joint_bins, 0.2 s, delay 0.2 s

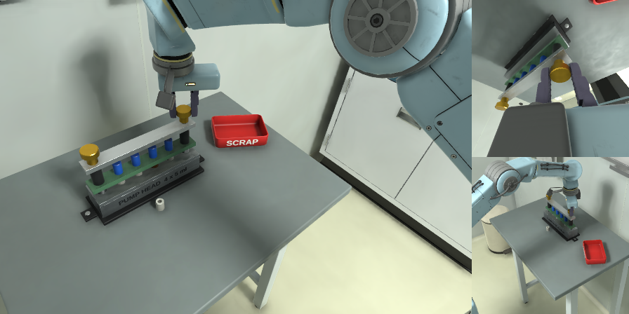R joints -3 57 5 56 -27 80 13, 732 64 152, 0 0 -100, -48 -88 0, 28. Torso joints 529. Camera 297 335 527, 50 -52 -69, -65 -75 8

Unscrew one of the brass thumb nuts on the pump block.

136 125 144 137 116 123 53 64 128
